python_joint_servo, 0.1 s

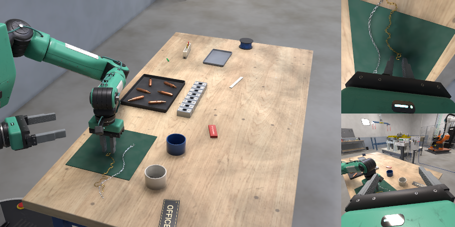R joints 30 32 -17 132 -121 52 -8, 546 -92 290, 60 80 -7, 80 -58 16, 110. L joints 54 37 -59 113 65 -107 165, 517 164 24, 0 1 -100, -98 -20 0, 22. Torso joints 615. Camera 1217 -751 899, -38 75 -54, 89 45 1
right.servo_j([0.521, 0.551, -0.304, 2.310, -2.103, 0.916, -0.138])
right.gripper.move(0.110)
left.servo_j([0.935, 0.645, -1.030, 1.966, 1.138, -1.860, 2.888])
left.gripper.move(0.022)
torso.move(0.615)

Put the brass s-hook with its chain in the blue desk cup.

left.servo_j([0.919, 0.645, -1.039, 1.961, 1.120, -1.844, 2.883])
